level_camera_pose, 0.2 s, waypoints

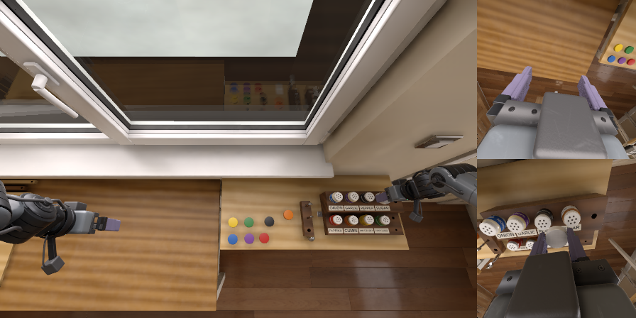R 579 826 156, -1 100 0, 100 1 6, 42. L -387 601 39, 0 100 0, 100 0 0, 94. Base. Head 0 69. Camera 987, 0 93 36, 100 0 0
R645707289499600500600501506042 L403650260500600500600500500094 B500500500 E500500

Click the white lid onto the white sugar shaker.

R653709292500600500600500501029
